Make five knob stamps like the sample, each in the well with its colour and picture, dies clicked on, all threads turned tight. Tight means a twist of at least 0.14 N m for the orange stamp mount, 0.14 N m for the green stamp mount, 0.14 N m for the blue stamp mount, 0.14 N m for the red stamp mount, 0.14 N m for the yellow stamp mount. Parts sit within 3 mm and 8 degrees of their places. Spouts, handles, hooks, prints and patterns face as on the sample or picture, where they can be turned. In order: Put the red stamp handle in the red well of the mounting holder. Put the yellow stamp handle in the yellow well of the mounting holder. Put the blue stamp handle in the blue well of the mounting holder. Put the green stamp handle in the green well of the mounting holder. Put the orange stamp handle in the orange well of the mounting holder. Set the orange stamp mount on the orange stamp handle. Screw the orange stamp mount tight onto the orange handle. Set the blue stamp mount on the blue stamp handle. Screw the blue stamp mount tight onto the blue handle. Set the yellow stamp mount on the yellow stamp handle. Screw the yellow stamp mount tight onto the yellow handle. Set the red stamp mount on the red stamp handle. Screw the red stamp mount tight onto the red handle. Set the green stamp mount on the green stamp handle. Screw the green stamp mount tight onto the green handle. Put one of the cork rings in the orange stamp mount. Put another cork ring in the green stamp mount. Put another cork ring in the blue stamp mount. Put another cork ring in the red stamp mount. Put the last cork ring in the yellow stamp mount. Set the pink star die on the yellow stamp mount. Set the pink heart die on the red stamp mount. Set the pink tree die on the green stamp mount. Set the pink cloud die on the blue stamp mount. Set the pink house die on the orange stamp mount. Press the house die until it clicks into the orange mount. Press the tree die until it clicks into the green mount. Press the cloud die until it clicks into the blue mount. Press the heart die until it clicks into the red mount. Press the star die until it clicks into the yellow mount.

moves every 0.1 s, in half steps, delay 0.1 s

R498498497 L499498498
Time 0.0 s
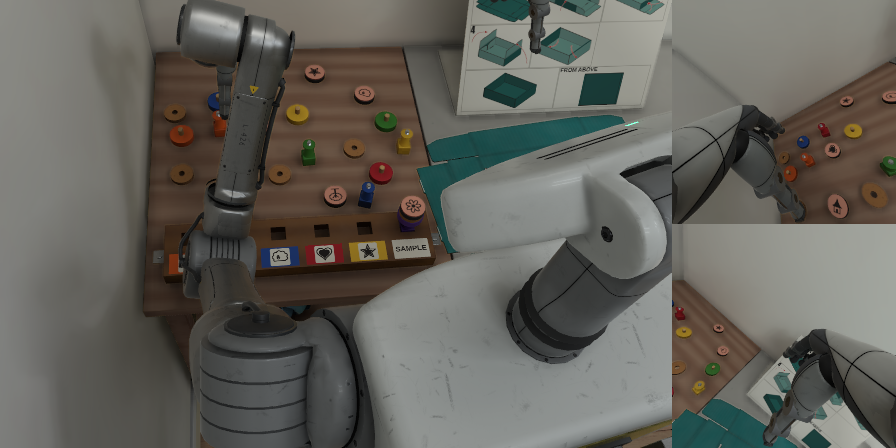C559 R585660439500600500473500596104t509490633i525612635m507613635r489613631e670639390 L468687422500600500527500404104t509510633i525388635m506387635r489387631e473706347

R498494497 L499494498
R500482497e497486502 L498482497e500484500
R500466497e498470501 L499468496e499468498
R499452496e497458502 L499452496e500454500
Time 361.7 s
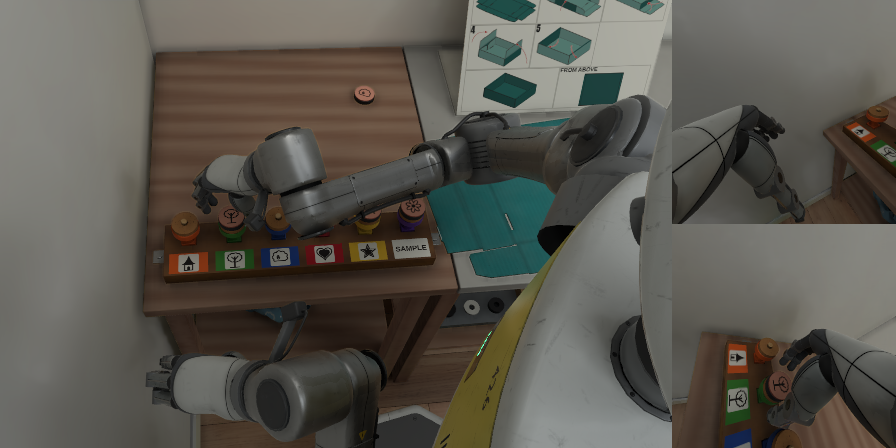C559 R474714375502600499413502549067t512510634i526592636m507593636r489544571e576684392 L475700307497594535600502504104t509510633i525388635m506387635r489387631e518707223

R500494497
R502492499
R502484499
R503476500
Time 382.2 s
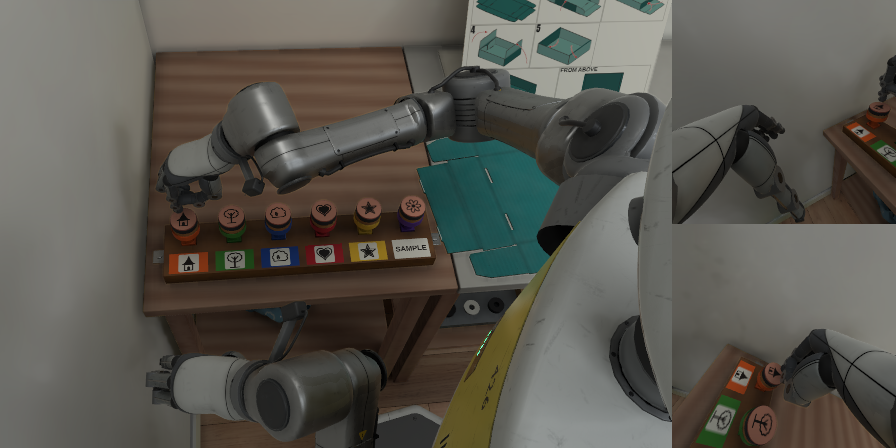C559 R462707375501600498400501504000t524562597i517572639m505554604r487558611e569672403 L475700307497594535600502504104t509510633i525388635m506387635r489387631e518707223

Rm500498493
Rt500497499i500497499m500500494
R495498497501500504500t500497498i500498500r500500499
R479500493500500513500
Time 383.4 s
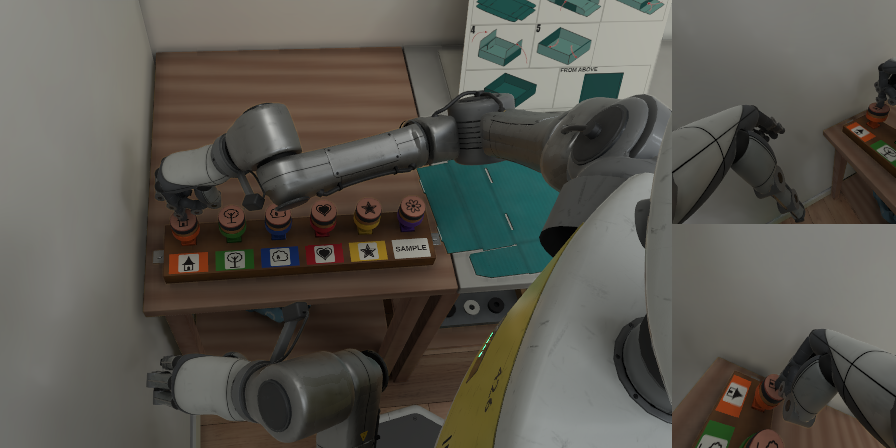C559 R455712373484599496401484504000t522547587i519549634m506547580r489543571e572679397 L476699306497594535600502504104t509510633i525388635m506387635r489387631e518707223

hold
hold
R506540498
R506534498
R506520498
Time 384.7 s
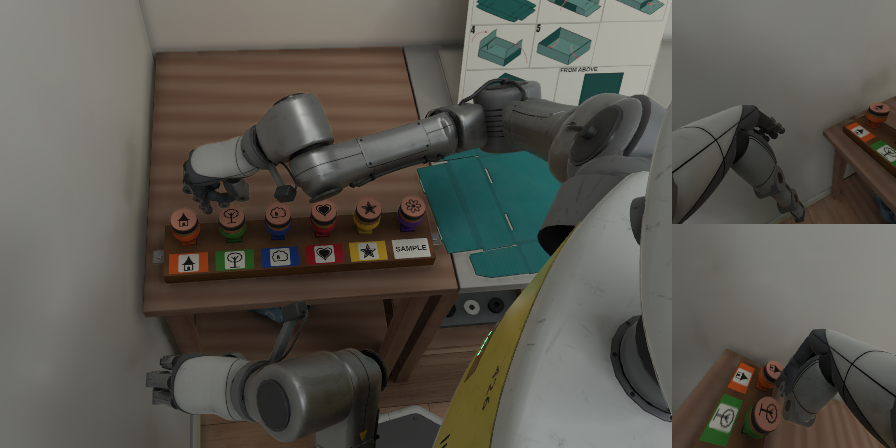C559 R468708375485599496401485504000t522548587i518552635m506547580r489543571e582676401 L475699307497594535600502504104t509510633i525388635m506387635r489387631e518707223

R532522502
R513530500
R503534498
R503538498
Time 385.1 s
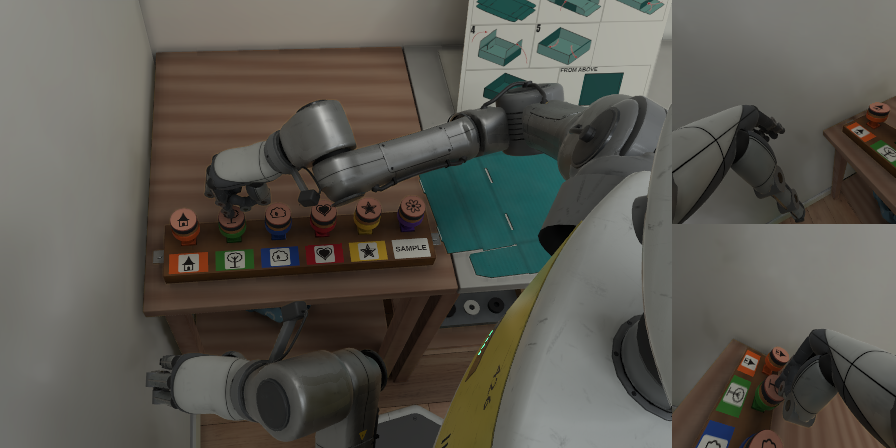C559 R474712375484599496401484504000t522548587i519550634m506547580r489543571e591676400 L475699306497594535600502504104t509510633i525388635m506387635r489387631e518707223

R504542499
hold
hold
Ri499503501
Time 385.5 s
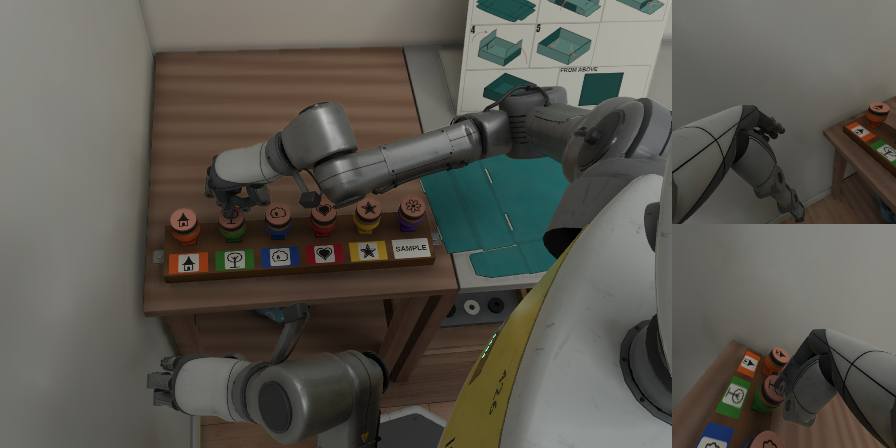C559 R474712375483598496402483504000t522548587i519549634m506547580r489543571e591676400 L476699306497594535600502504104t509510633i525388635m506387635r489387631e518707223

Ri499504501
R506534498i499505502
R506522498
R506508498i499505502
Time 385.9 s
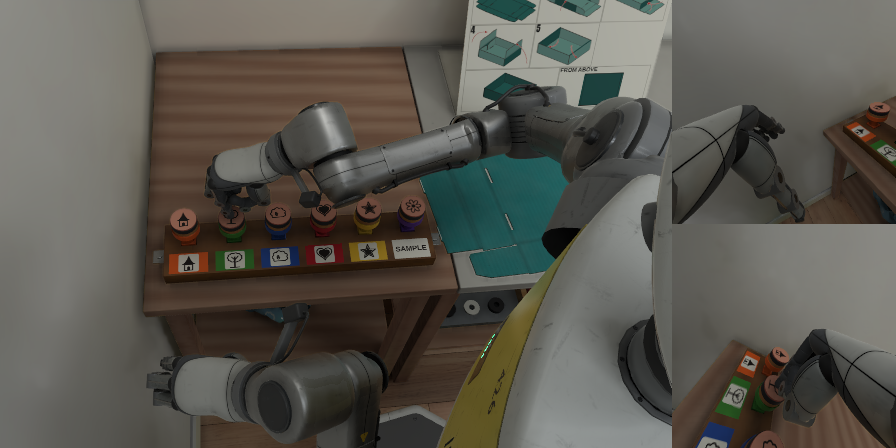C559 R474712375483598496401483504000t522548587i519550634m506547580r489543571e591676400 L476700306497594535600502504104t509510633i525388635m506387635r489387631e518707223

R504494499
R514484499i500503501
R534474501
R561476503i500499500
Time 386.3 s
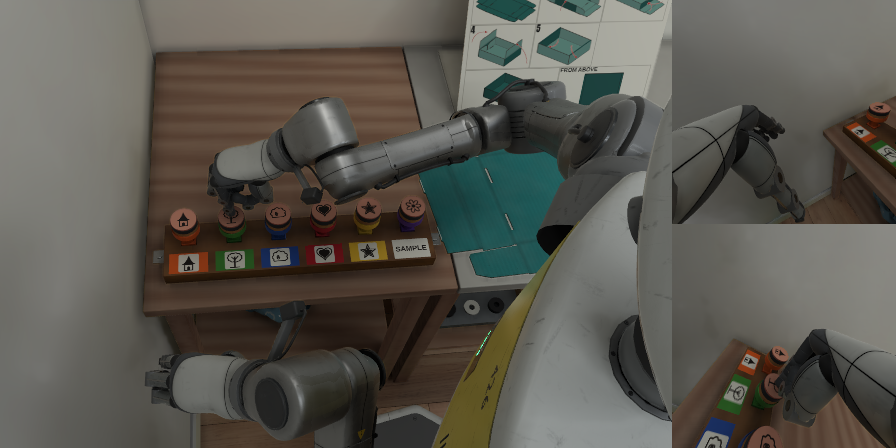C559 R477709376485599496401485504000t522548587i519554635m506547580r489543571e594674402 L475700307497594535600502504104t509510633i525388635m506387635r489387631e518707223

R581488505i500498499
R576500506
R558512505
R532522502i500499500
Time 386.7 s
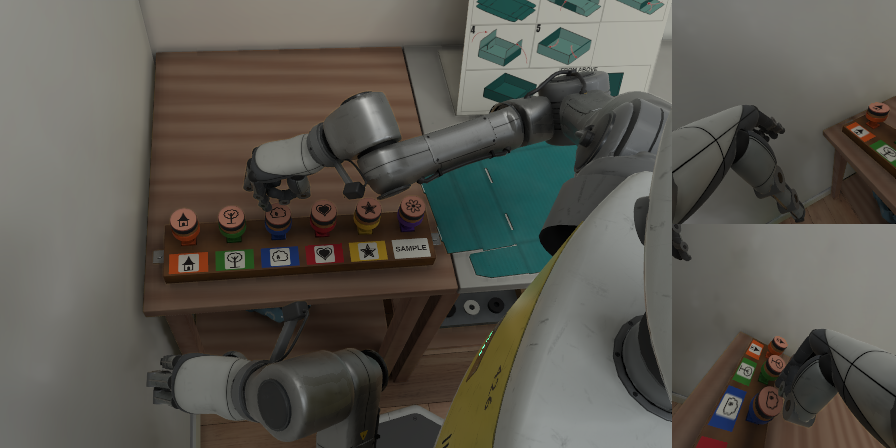C559 R492709377485599496401485504000t522548587i519551634m506547580r489543571e609669402 L476699307497594535600502504104t509510633i525388635m506387635r489387631e518707223

R513530500i500498500
R503534498i500499500
R502538499i500501500
R503542498
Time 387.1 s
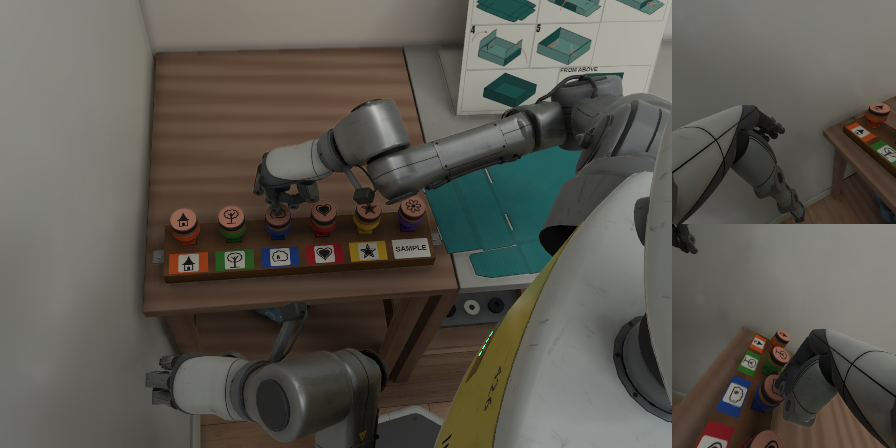C559 R493712378483599496401484504000t522548587i519548633m506547580r489543571e611670400 L475699306497594535600502504104t509510633i525388635m506387635r489387631e518707223

hold
R506540498i499505502
Ri499506502
Ri499506502
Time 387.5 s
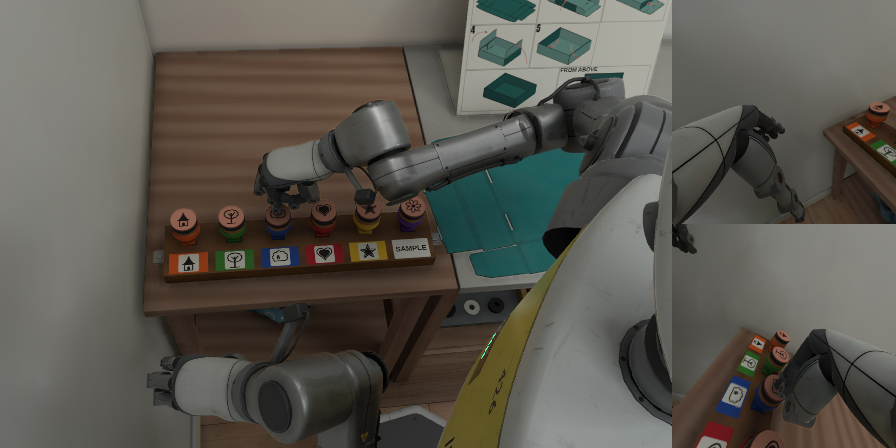C559 R493712378483598496402483504000t522547587i519549633m506547580r489543571e611670400 L476700306497594535600502504104t509510633i525388635m506387635r489387631e518707223

Ri499505502
R503528498
R503516498i499505502
R503502498i499506502
R506490498
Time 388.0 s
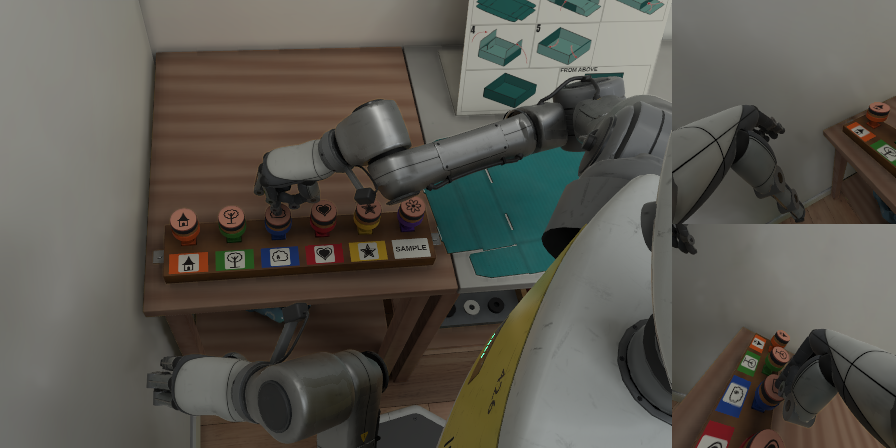C559 R493712378484599496401484504000t522548587i519550634m506547580r489543571e611670400 L475700307497594535600502504104t509510633i525388635m506387635r489387631e518707223

R523478500502496499500
R544472501500490500500i500501500
R569480504500486500500i500497499
R580494508500486500500
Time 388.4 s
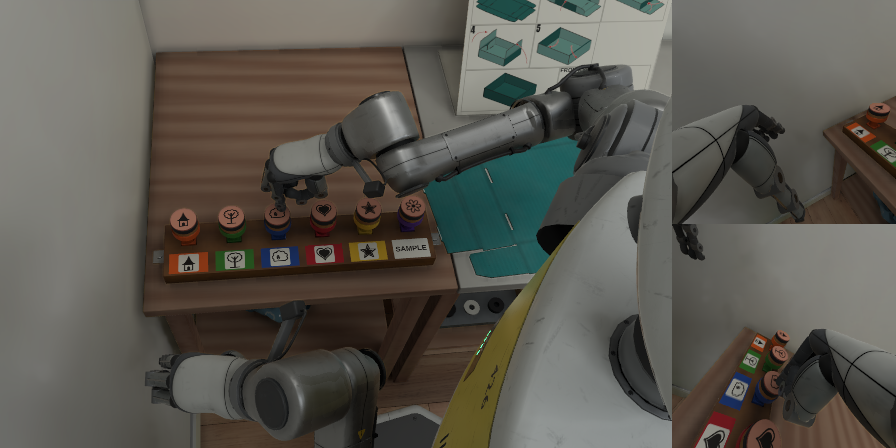C559 R498708378485599495401485501000t522548587i518555636m506547580r489543571e615665403 L475700307497594535600502504104t509510633i525388635m506387635r489387631e518707223

R569508507500488500500
R548516503500488500500
R524526501i500499500
R507532499
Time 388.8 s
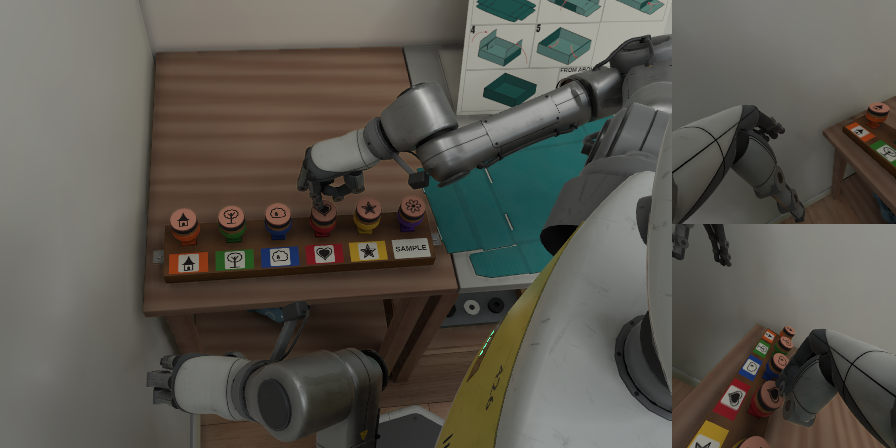C559 R511709380485599494402485492000t522548587i518553635m506547580r489543571e628652404 L476699307497594535600502504104t509510633i525388635m506387635r489387631e518707223

R500534497
R503540498500500497500
R507540499
R507540499
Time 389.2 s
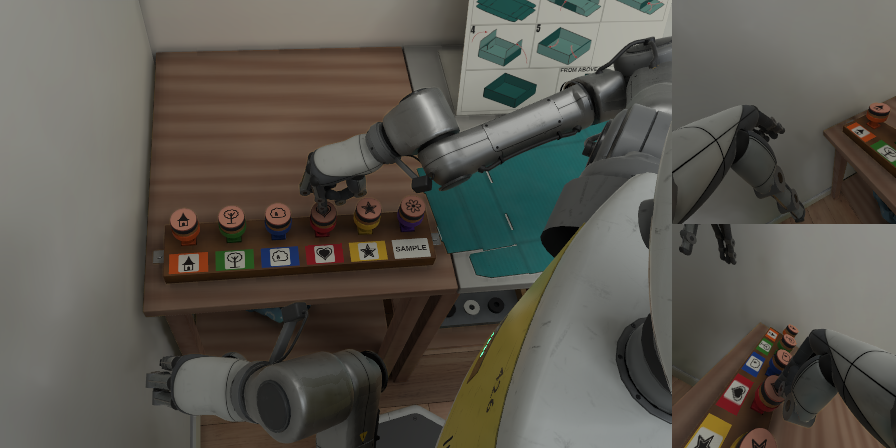C559 R511712380484598494402483490000t522547587i519549634m506547580r489543571e629653403 L476699306497594535600502504104t509510633i525388635m506387635r489387631e518706223

hold
Ri499503501
hold
R507528499
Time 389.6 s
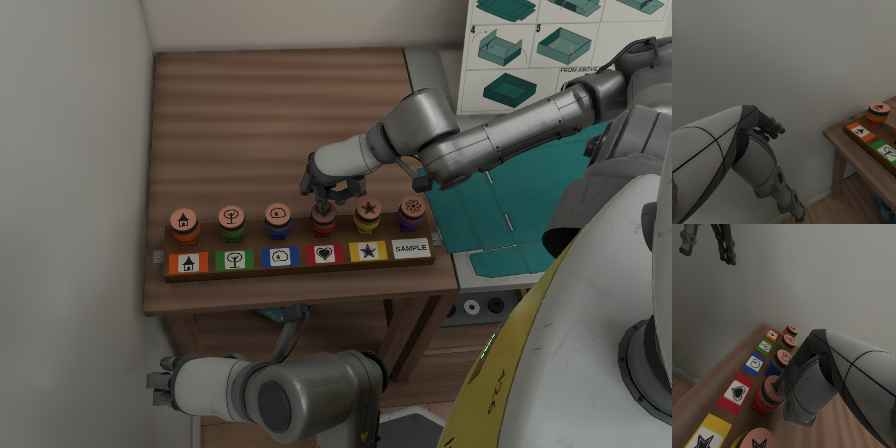C559 R512712380484598494402483490000t522547587i519549634m506547580r489543571e629653403 L476700306497594535600502504104t509510633i525388635m506387635r489387631e518707223

R507514499i499504501
R504502499i499504501
R504488499500498497500i499504501
R523478500502490499500i499505502
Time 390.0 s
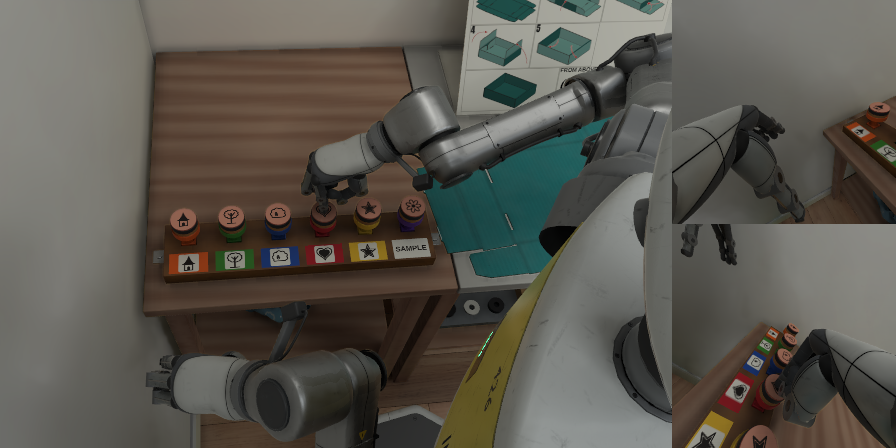C559 R513711380486599493402485490000t522547587i519551634m506547580r489543571e629651404 L475700307497594535600502504104t509510633i525388635m506387635r489387631e518707223

R545472502502482499500i499504501
R568480505502476499500i500501500
R579494506500474500500i500497499
R568506505500474500500i501496499
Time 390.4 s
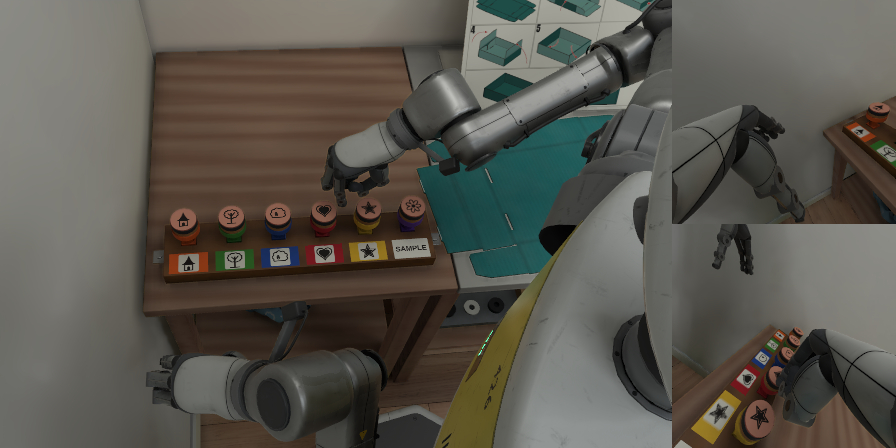C559 R523708381487599492404486477000t522548587i518554635m506547580r489543571e633636408 L475699307497594535600502504104t509510633i525388635m506387635r489387631e518707223

R547516504500474500500
R525526503i500499500
R510532500499494498500
R503534498
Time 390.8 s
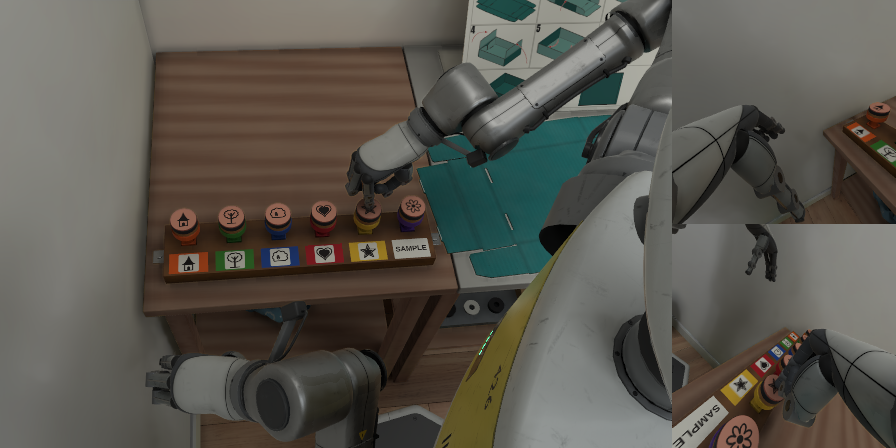C559 R531711382487599490408485464000t522548587i519551634m506547580r489543571e633619412 L475700307497594535600502504104t509510633i525388635m506387635r489387631e518707223

R504538499i500502501
R507542499i500502501
hold
Ri499505502
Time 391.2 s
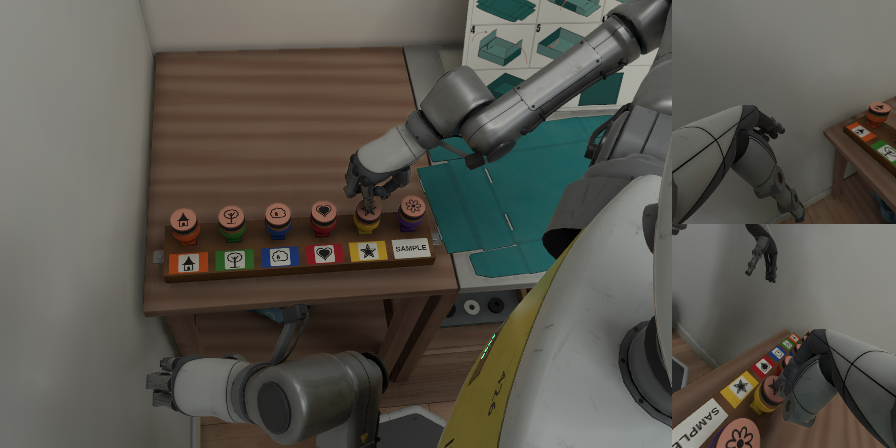C559 R530712382486598490409483463000t522547587i519547633m506547580r489543571e631620412 L475699306497594535600502504104t509510633i525388635m506387635r489387631e518706223

Ri499504501
R510540503i499505502
R510530503i499507502
R510516503i499505502
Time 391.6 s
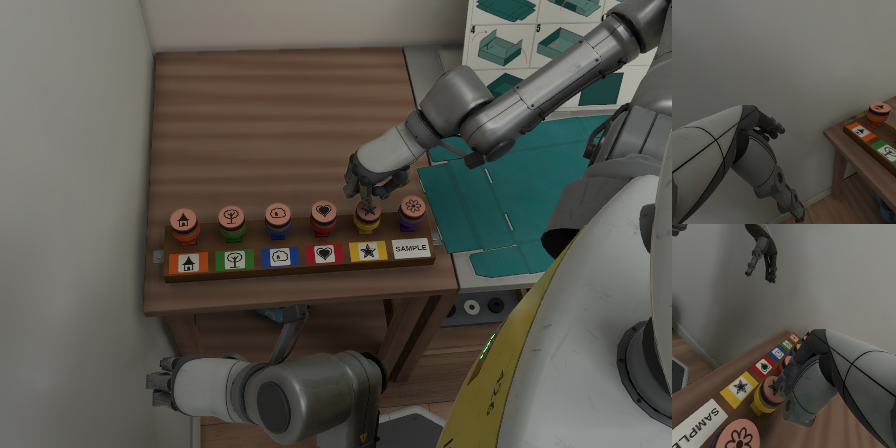C559 R530712382487599489408484463000t522548587i519548633m506547580r489543571e631619413 L475700306497594535600502504104t509510633i525388635m506387635r489387631e518707223

R508502501i499505502
R504488499
R497472502505500496500i499505501
R488458507508500494500i500501500
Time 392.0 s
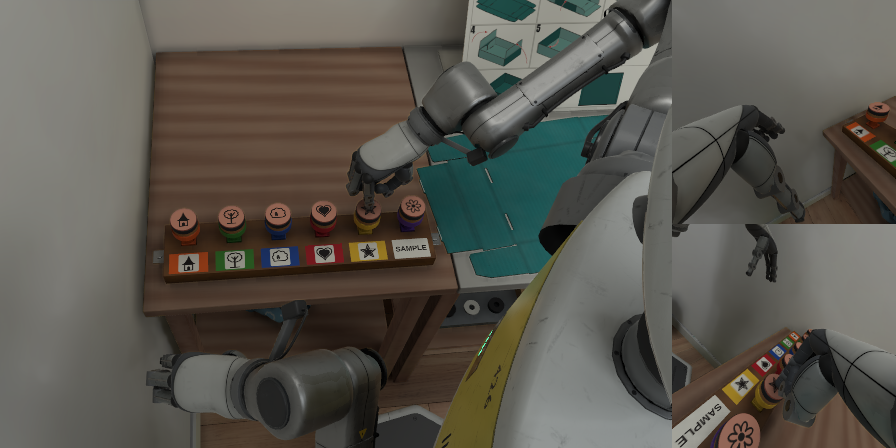C559 R531709383489599490408486463000t522548587i518553635m506547580r489543571e631616413 L475699307497594535600502504104t509510633i525388635m506387635r489387631e518707223

R475448517508500491500i500499500
R467444526507500492500
R464444531507500492500i500501500
R468452530508500491500
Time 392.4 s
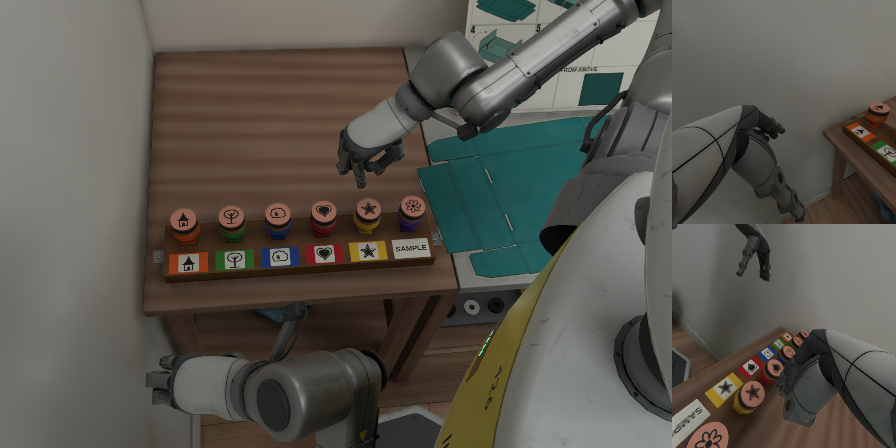C559 R525699388495600495407493463000t522548587i519552634m506547580r489543571e624606416 L475699307497594535600502504104t509510633i525388635m506387635r489387631e518707223

R473466524508500491500
R480482516508500494500
R488492507505500496500
hold
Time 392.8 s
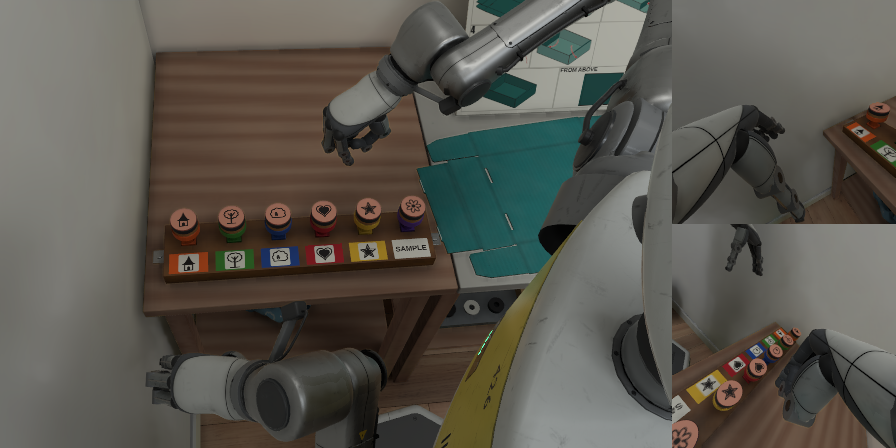C559 R521694393500600500407500463000t522548587i519552634m506547580r489543571e621604418 L475699307497594535600502504104t509510633i525388635m506387635r489387631e518707223

hold
hold
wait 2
R502502499
hold
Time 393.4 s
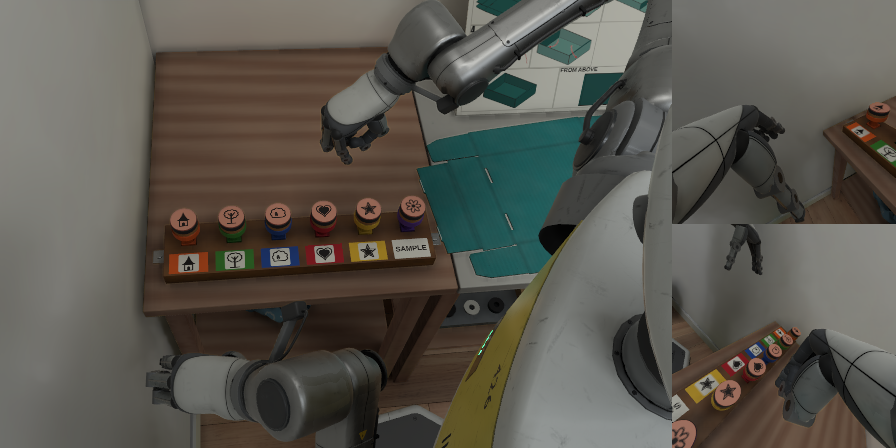C559 R521694393500600500407500463000t522548587i519552634m506547580r489543571e620604418 L475700307497594535600502504104t509510633i525388635m506387635r489387631e518707223

R502500496
hold
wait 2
Rt499500506i499507502m500500503r500500501
Rt496494528i499526505m499502520r500499512
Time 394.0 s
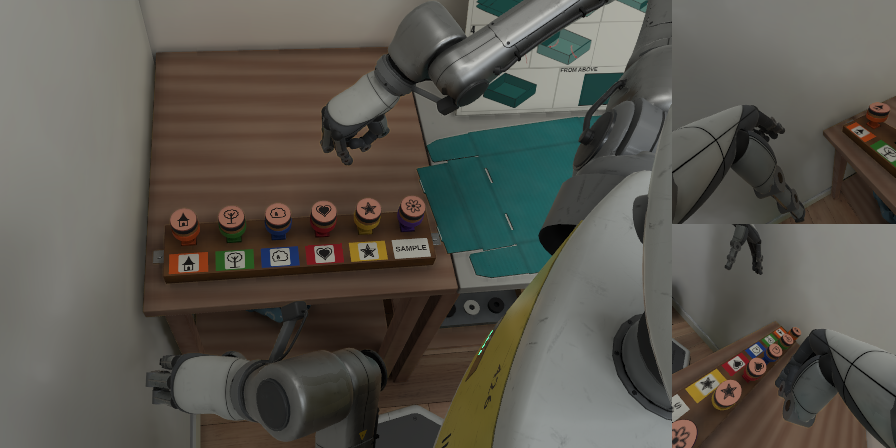C559 R521695393500600500407500463000t522548587i519552634m506547580r489543571e620604418 L475700307497594535600502504104t509510633i525388635m506387635r489387631e518707223

Rt491470545i502545504m499524544r499505536
Rt488451539i503545500m499551549r498542556
Rt490450518i503535496m501560532r499562547
Ri503518496m501537510r501556521
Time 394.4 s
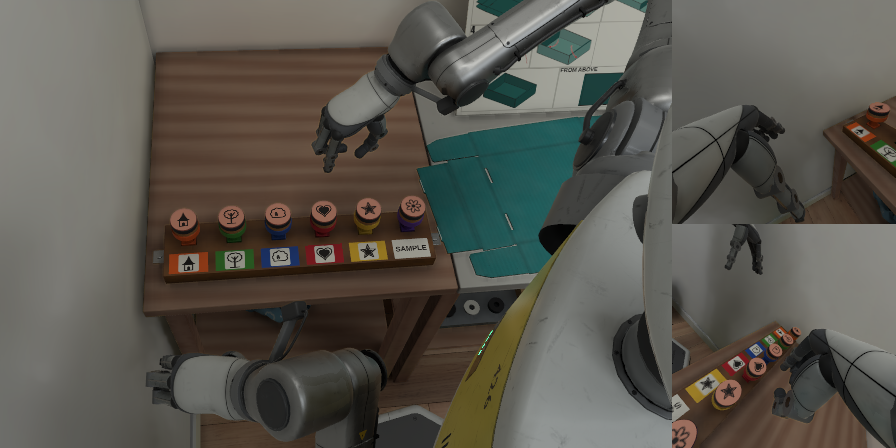C559 R521695393500600500407500463044t514522633i520594639m505569625r488550611e620604418 L475700307497594535600502504104t509510633i525388635m506387635r489387631e518707223

Rt498487497i504508498m501520500r501534501
Rr501515498
hold
hold
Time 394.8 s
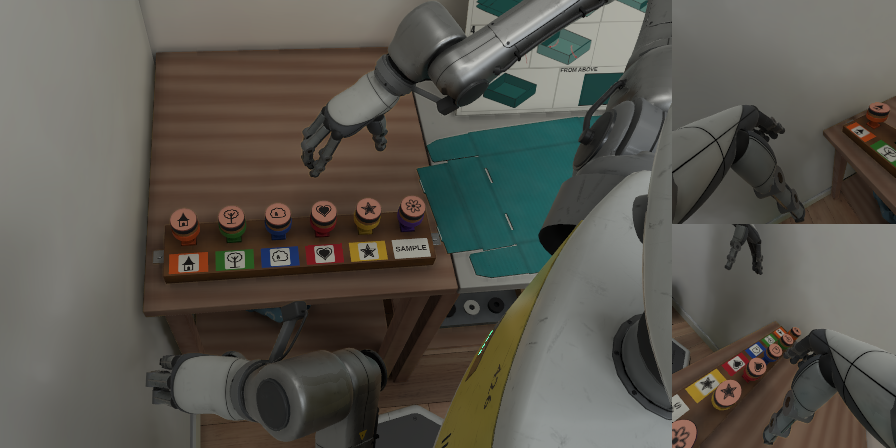C559 R521695393500600500407500463104t509491633i524612635m506611635r489611632e620604418 L475700307497594535600502504104t509510633i525388635m506387635r489387631e518707223

hold
hold
hold
hold
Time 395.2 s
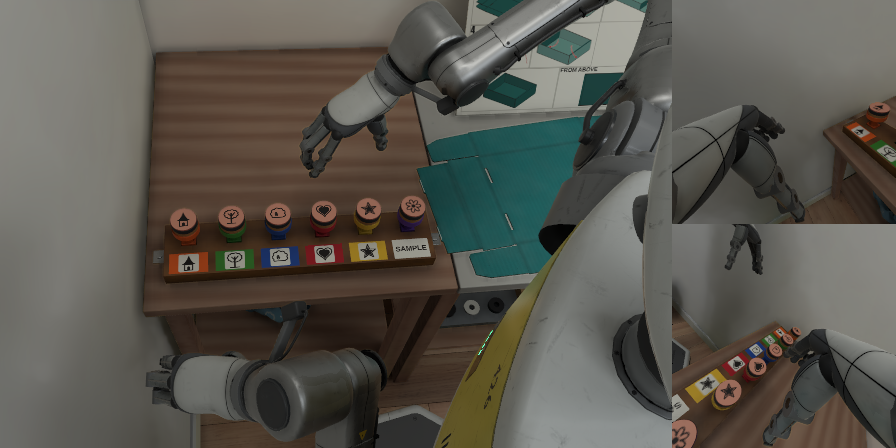C559 R521695393500600500407500463104t509490633i524612635m506613635r489613631e620604418 L475700307497594535600502504104t509510633i525388635m506387635r489387631e518707223

hold
hold
hold
hold
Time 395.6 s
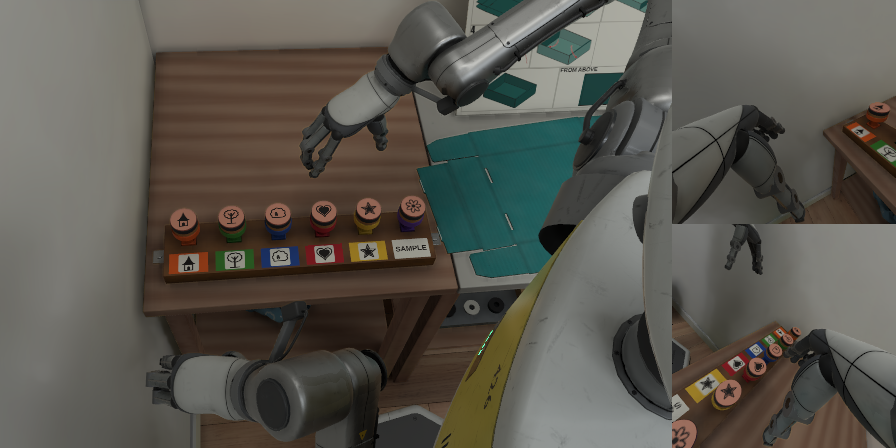C559 R521695393500600500407500463104t509490633i524612635m506613635r489613631e620604418 L475700307497594535600502504104t509510633i525388635m506387635r489387631e518707223

done
